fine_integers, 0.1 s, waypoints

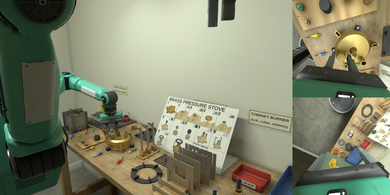R 402 -532 602, 0 0 -100, 65 76 0, 110. L 474 193 88, 0 -1 -100, 96 -27 0, 38. Base. Camera 36 -802 548, 55 80 -23, 82 -57 -4
40158,-53233,60207,10843,29467,-19,11000,47369,19290,8756,25057,18898,-93,3757,0,0,0

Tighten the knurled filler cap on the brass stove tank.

40187,-53284,60171,10843,29468,-12,11000,47382,19316,8689,21519,22846,-78,3756,-13,66,-3
